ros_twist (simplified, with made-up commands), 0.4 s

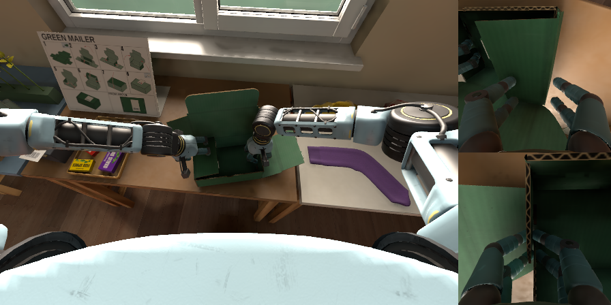R 438 -103 802, 0 0 -100, -13 99 0, 0, tips 18 -12 130, 19 3 129, -19 7 130, -19 -7 130. L 421 113 881, 37 -24 -90, -12 94 -31, 56, tips 18 36 131, 19 -36 131, -19 -35 131, -19 35 131. Base. Head 0 62. Camera 115 1 1444, 47 0 -88, 0 -100 0

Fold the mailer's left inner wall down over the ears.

right_twist: {linear: {x: 0.000, y: -0.001, z: 0.000}, angular: {x: 0.00, y: 0.00, z: 0.00}}
right_gripper: {position: 0.000}
right_thumb: {thumb_x: 0.000, thumb_y: 0.000, thumb_z: 0.000}
right_index: {index_x: 0.000, index_y: 0.000, index_z: 0.000}
right_middle: {middle_x: 0.000, middle_y: 0.000, middle_z: 0.000}
right_ring: {ring_x: 0.000, ring_y: 0.000, ring_z: 0.000}
left_twist: {linear: {x: -0.004, y: 0.001, z: -0.074}, angular: {x: 0.31, y: -0.33, z: 0.10}}
left_gripper: {position: 0.058}
left_thumb: {thumb_x: 0.000, thumb_y: 0.000, thumb_z: 0.000}
left_index: {index_x: 0.000, index_y: 0.000, index_z: 0.000}
left_middle: {middle_x: 0.000, middle_y: 0.000, middle_z: 0.000}
left_ring: {ring_x: 0.000, ring_y: 0.000, ring_z: 0.000}
cmd_vel: {linear: {x: 0.000, y: 0.000}, angular: {z: 0.000}}
head: {pan: 0.00, tilt: 0.00}
